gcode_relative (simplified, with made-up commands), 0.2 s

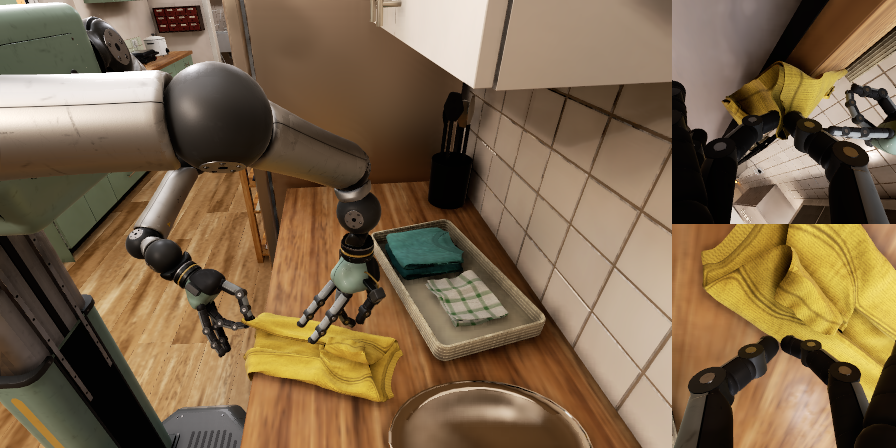R 551 -35 972, -6 -14 -99, -90 -42 11, 1, tips 0 -14 145, 23 99 132, 0 5 147, -23 102 129. L 314 18 931, 78 -44 -44, 62 43 66, 0, tips 0 8 146, 23 -85 142, 0 -9 148, -23 -78 145. Base. Camera 524 -529 1524, 0 84 -55, 100 -3 -4

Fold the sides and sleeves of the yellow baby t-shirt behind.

T1 G91 G1 X-0.1 Y-2.3 Z-1.5 A-0.2 B1.2 C8.4 S0.3
T1 M100 (thumb) 0.0 2.6 0.0
